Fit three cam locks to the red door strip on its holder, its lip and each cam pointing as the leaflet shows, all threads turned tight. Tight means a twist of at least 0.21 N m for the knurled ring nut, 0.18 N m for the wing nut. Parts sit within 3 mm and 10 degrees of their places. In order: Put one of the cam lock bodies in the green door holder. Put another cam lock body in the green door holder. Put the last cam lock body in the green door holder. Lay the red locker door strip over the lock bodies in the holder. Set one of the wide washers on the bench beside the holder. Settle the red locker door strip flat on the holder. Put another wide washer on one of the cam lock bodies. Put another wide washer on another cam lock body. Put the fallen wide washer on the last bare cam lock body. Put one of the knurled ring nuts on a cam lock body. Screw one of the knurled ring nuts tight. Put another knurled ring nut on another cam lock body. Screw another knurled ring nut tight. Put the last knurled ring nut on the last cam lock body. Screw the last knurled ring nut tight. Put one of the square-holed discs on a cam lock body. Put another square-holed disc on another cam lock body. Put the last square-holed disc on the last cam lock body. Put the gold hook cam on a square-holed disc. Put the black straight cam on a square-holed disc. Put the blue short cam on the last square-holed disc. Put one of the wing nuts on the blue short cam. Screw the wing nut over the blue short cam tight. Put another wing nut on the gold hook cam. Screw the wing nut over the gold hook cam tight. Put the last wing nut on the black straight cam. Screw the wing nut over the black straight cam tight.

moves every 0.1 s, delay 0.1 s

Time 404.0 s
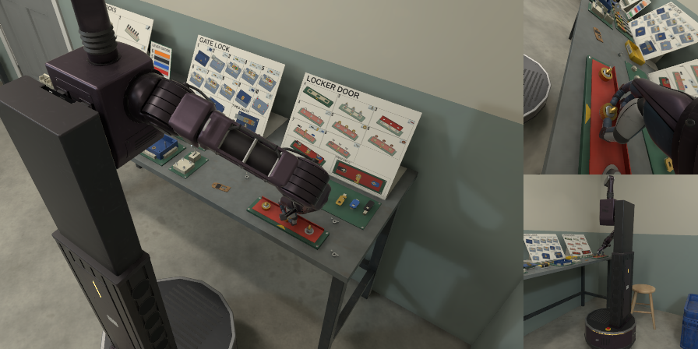C543 R519744463500600500462500592013t513521591i516557592m506537553r491536547l482535543e519648403

Re491511490
Re490512490
Re489513490
Re488514490
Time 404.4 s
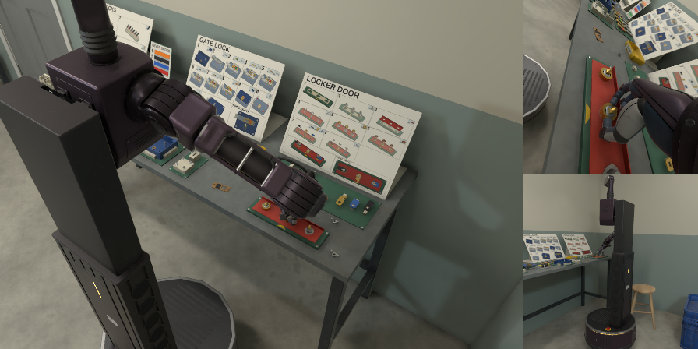C543 R519744463500600500462500592013t513521591i516557592m506537553r491536547l482535543e515653400

Re487515491
Re485516491
Re483518491
Re481521492
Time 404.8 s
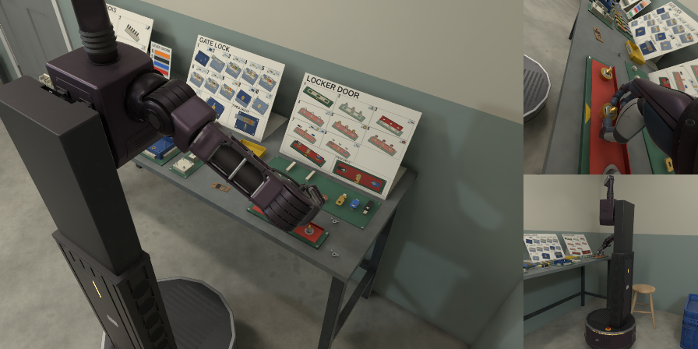C543 R519744463500600500462500592013t513521591i516557592m506537553r491536547l482535543e509659396

Re478523493
Re476525495
Re474527498
Re471529501
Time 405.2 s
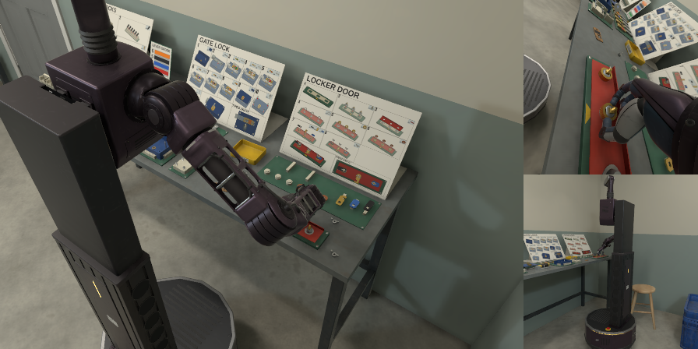C543 R519744463500600500462500592013t513521591i516557592m506537553r491536547l482535543e500668394

R499500502500500500500t506513495i501488495e477523503
R499500501500498500500t499500500i500499500e488513504
R499500501500497500500t500498500i500502500
R499500501500496500500t499495500i500504500
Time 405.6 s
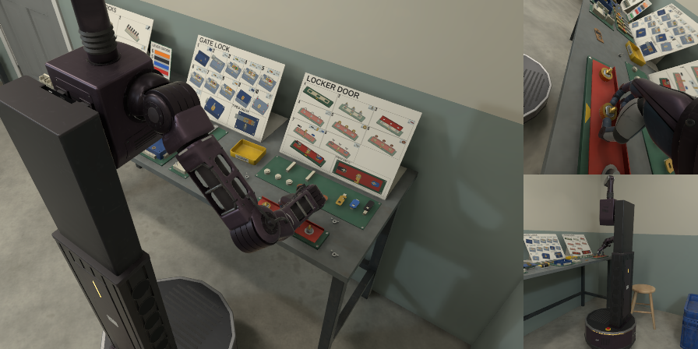C543 R519744463500600500459500591015t513520591i516558592m506537553r491536547l482535543e494674395

R499500502500496500500t500493499i499506499m500500502r500500501l500500501
R499499501i498505499m500500505r500497503l501497503
R499496501t500498500r500499504l500499503
R499491500i498501500m500500505r500499503l501499505
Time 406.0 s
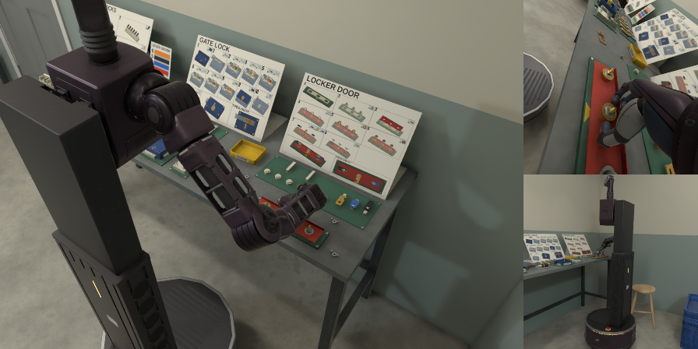C543 R519744463500600500456500590024t513514590i515564591m506537557r491534549l482533545e495674396

R499482501i499500500m500500504r500500505l500500504
R499470501500502500500m500499504
R498459505500505500500r500500504l500499502
R496452513500508500500r500500502l500500501
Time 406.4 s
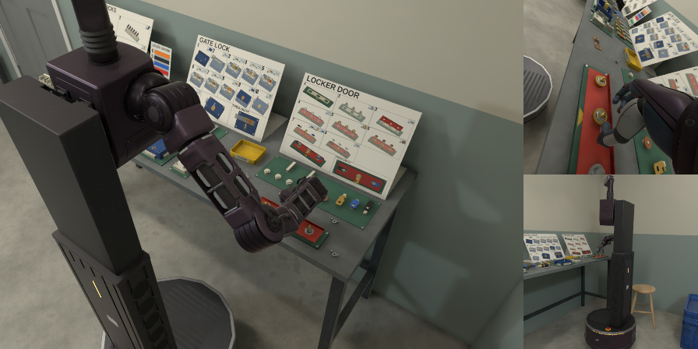C543 R519733464500600500459500591023t513515591i514564591m506536562r491534554l482533549e497668391

R491458529500512500500l501500501
R485474546500514500500e500515519
R481488557500516500500e492533534
R480493562500517500500e489537543
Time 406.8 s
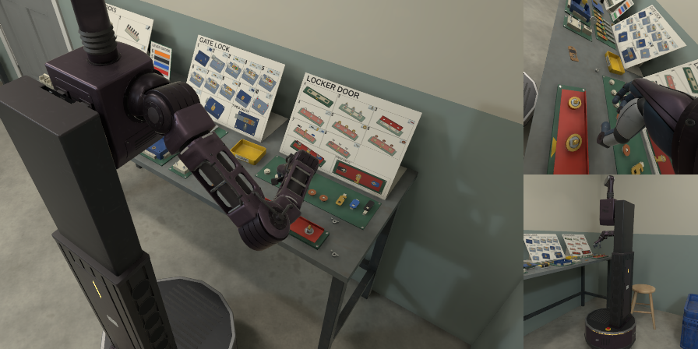C543 R515721479500600500476500597023t513515591i514564591m506536562r491534555l482533550e498672396

R480494562500518500500
R481494562500517500500
R481494558501516500500
R483494553501513500500
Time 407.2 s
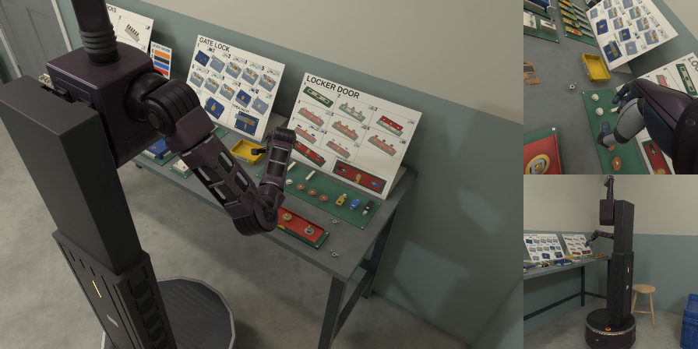C543 R508719504500600499499501600023t513515591i514564591m506536562r491534555l482533550e493684417

R485495545500510500500e480517546
R487497537500507500500e478514541
R490498527500505500500e480510530
R493498517e487505519
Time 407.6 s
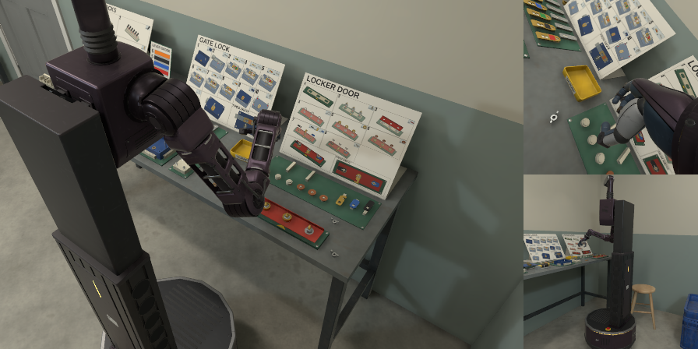C543 R503717519499600499511501599023t513515591i514564591m506536562r491534555l482533550e485690434

R496498509501501499500
R498500504
hold
hold
